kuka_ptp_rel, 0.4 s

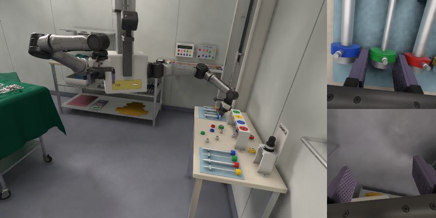R joints 128 38 -104 98 -59 97 -122, 485 -182 1184, 0 0 -100, 0 -100 0, 94. L joints 92 93 -114 73 110 -85 -143, 289 695 826, -17 -31 -93, -88 47 0, 42. Torso joints 258. Base. Camera 1377 -204 1464, -84 33 -43, 33 94 7

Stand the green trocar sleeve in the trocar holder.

L: PTP_REL {A1 -0.11, A2 0.08, A3 -0.03, A4 -0.06, A5 0.37, A6 0.34, A7 -0.40}
L: GRIP(2.1)
